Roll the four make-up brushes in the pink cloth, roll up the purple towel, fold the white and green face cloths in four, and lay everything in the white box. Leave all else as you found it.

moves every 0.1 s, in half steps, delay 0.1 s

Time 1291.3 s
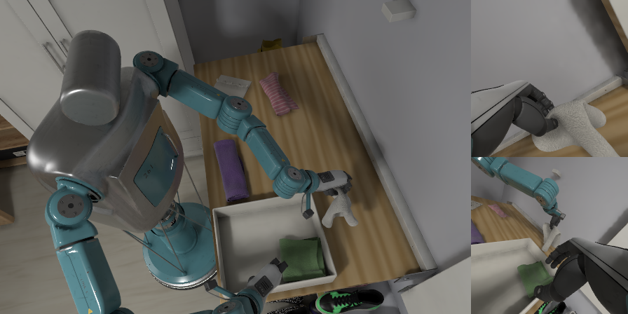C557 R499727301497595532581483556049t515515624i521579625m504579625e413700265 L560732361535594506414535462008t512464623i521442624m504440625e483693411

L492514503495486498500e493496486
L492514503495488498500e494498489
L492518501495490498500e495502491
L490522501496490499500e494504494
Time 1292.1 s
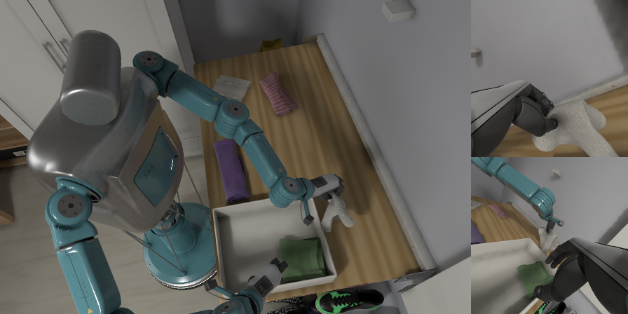C557 R499727301498595532581483556049t515515624i521579625m504579625e413700265 L555740362536593506421534449008t512464623i521442624m504440625e481694409

L484514504e506506517
L482514504501504502500e509506520
L480512505503506503500
L480510505505508502500
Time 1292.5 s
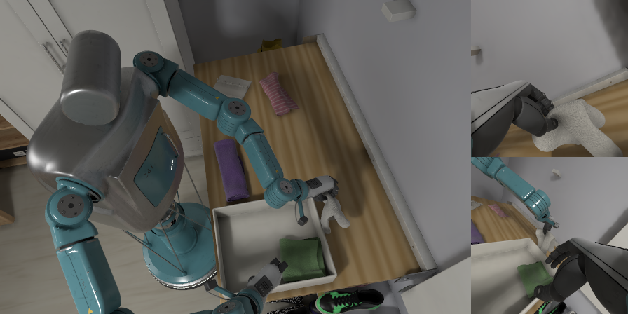C557 R500727301498595532581483556049t515515624i521579625m504579625e413699265 L552742362536593506419534451008t512464623i521442624m504440625e483695413

L482508502503508501500
L486504503503506501500
L492502503
hold
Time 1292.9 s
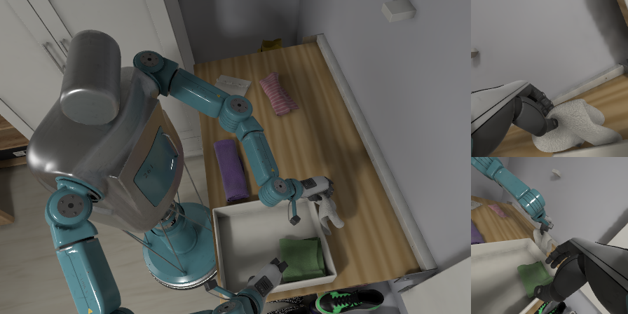C557 R499727301498595532581483556049t515515624i521579625m504579625e413700265 L549743363535593506417534456008t512464623i521442624m504440625e484697416

hold
hold
hold
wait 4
L497502499500502500500
